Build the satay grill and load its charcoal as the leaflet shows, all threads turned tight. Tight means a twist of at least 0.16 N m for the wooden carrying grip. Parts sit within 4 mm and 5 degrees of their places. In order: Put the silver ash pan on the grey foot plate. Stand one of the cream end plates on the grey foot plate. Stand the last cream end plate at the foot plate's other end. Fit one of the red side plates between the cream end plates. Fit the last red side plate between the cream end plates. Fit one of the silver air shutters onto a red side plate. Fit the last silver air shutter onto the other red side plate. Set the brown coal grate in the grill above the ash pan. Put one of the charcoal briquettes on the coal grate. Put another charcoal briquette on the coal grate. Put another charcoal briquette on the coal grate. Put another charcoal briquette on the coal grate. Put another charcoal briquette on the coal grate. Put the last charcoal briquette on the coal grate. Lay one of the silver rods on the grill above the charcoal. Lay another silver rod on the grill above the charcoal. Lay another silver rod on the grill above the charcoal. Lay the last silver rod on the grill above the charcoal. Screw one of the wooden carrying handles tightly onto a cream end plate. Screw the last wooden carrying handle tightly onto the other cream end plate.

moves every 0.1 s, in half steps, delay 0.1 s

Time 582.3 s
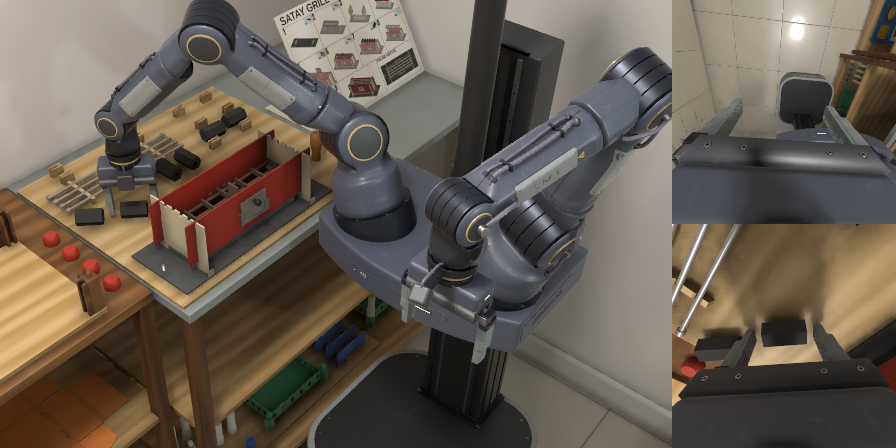C540 R397787606500600500599500512077e448672588 L541726463500600500423500564110e604648504

R503498501499500503460
R503498501500500500460
hold
hold
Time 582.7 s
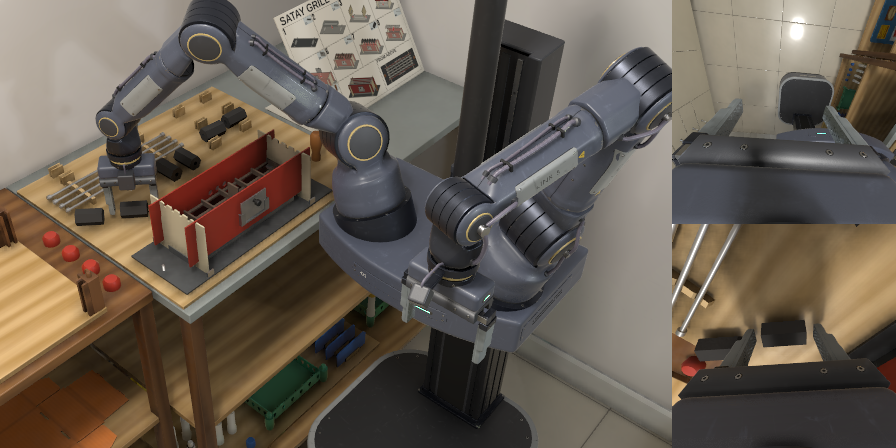C540 R397787606500600500599500512066e448672589 L541726463500600500423500564110e604648504

R503498501500500500460
R503498501500500500460
R503498501500500500490
R500498500500500500490
R500498500500500500490
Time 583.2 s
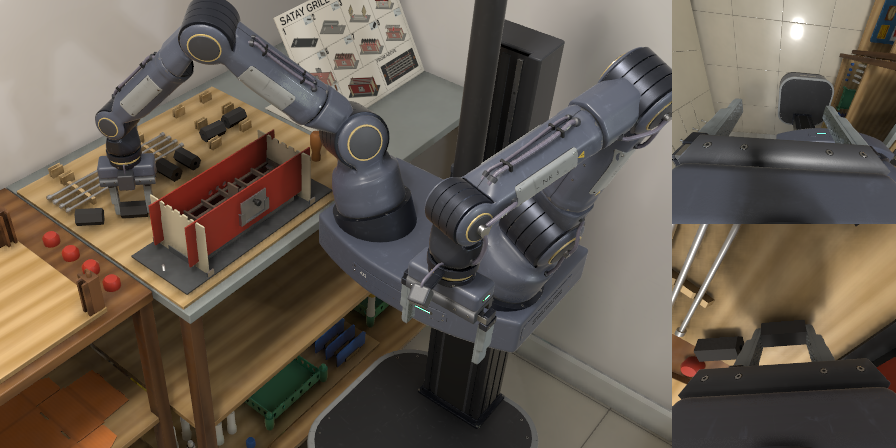C540 R397787606500600500599500512054e448672588 L541726463500600500423500564110e604648504

hold
R503498501
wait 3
R503472501
R506442499500502500500
